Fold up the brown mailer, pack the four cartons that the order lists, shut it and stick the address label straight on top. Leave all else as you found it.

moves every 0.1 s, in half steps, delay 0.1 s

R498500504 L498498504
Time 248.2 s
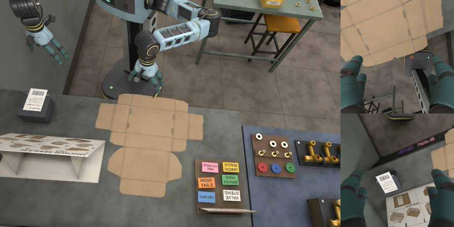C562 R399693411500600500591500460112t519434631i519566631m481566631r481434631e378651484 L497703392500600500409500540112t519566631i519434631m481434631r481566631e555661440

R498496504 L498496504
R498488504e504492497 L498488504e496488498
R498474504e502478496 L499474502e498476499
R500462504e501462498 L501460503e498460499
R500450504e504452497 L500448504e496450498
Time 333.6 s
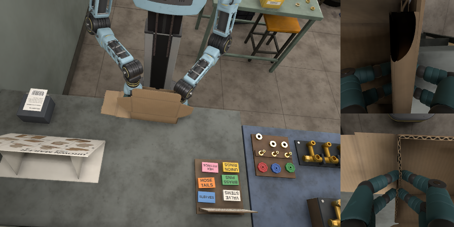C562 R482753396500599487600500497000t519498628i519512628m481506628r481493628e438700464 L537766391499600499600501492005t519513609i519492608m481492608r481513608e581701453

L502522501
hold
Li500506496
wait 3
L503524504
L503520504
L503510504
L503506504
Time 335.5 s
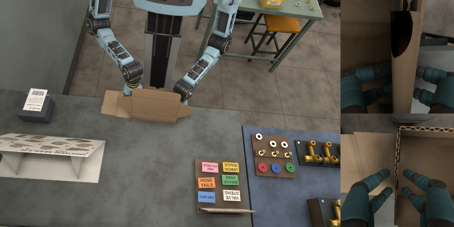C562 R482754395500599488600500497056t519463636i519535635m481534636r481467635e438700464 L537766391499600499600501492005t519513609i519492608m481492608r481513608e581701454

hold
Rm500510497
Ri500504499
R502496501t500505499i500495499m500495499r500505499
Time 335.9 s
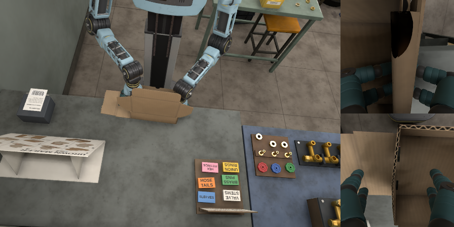C562 R482754395500599488600500497112t519434632i519565631m481565631r481435632e438700464 L537766391499600499600501492005t519513609i519492608m481492608r481513608e581701453

R501478503t500512500i500489500m500488500r500512500
R499456502t500511500i500489500m500488500
R497438505t500511500i500489500m500488500r500510500
R495432506t500511500i500489500m500489500r500510500e498500499
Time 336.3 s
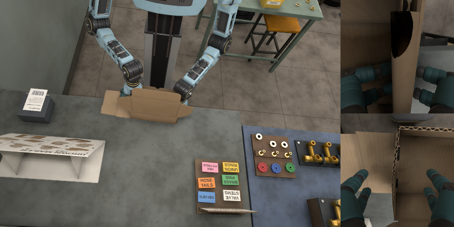C562 R482748396500599488600500497090t519447631i519553631m481553631r481446632e437700464 L537766391499600499600501492005t519513609i519492608m481492608r481513608e581701453

R493432510t500511496i500489497m500489495r500510499
R489436515501500498500t500511489i500489491m500488489r500510494
R478450523498502490500i500490488m500493491r500511487
R469470532497502483500t500505492i500495491m500495492r500506491
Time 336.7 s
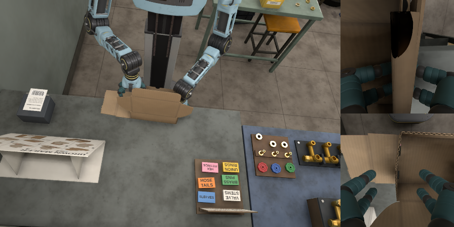C562 R481738397501599487600499497064t519461625i519541627m481540625r481457629e435699465 L537766391499600499600501492005t519513609i519492608m481492608r481513608e581701453

R459494540495504473500t500503495i500496493m500496494r500505492
R453514542493504468500t500502499i500497500m500496499r500503501
R453524544493506463500t500507498i500490498m500490498r500510499
R453528544493506463500t500501499i500498499m500498499r500501499
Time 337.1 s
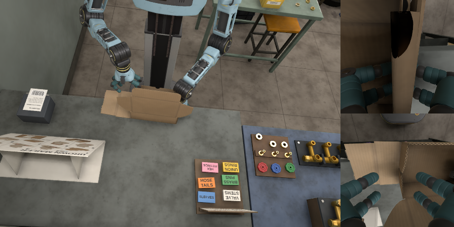C562 R473738404519597484598480495051t519466619i519534620m481533619r481466622e426696479 L537766391499600499600501492005t519513609i519492608m481492608r481513608e581701453

R453530544493506463500t500504499i500494498m500495498r500505497
R451532543490506464500t500497500i500504499m500504499r500497497
R451532543490506464500e476454588
R449534542492506465500e484456576
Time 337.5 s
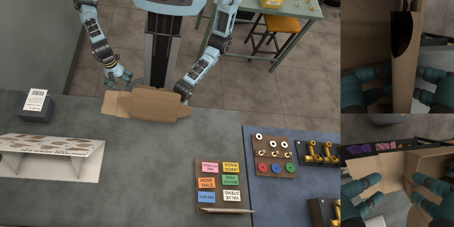C562 R466742411537591479592461493049t519467618i519532618m481532618r481467619e420688496 L537766391499600499600501492005t519513609i519492608m481492608r481513608e581701453

R439542535493506472500e487464556
R428556526495504482500e489474532
R430576517m500501500e496492509
R442592510e504508491
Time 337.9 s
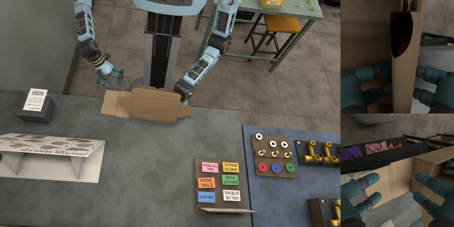C562 R454752416550583475584447493053t519465618i519535618m481535618r481465618e418684503 L537766391499600499600501492005t519513609i519492608m481492608r481513608e581701453

R480598504e518524480
R515586501e528532478
R540536499
R546480497
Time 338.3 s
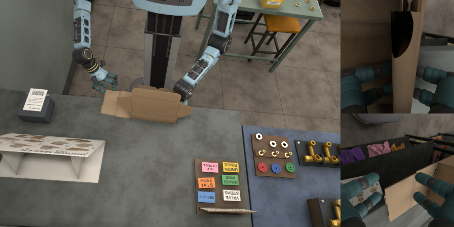C562 R453765416550583475584447493054t519465618i519535618m481535618r481465618e421688500 L537766391499600499600501492005t519513609i519492608m481492608r481513609e581701453

R539430497
R534404498501500503500
R538394498500500509500e490484515
R550396497501500516500e500496504
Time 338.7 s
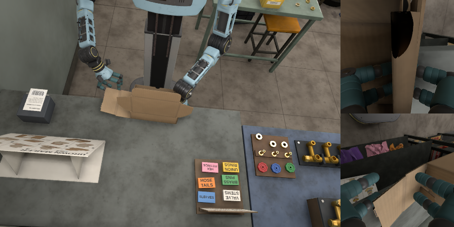C562 R460752416548584475586449493054t519465618i519535618m481535618r481464618e420686502 L537766391499600499600500492005t519513609i519492608m481492608r481513608e581701453

R567404494501500521500e511512490
R581414492502500523500e520528472
R593428491502500523500e534542456
R602442491502500523500r500501499e547550443
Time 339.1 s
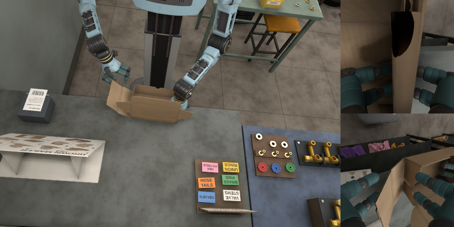C562 R472737415537590476592461492054t519465618i519535618m481535618r481464618e423689499 L537766391500600499600500492005t519513609i519492608m481492608r481513608e581701453

R609458490501500521500e563556433
R607470489501500521500e570552432
R579482493r500501499e555536449
hold
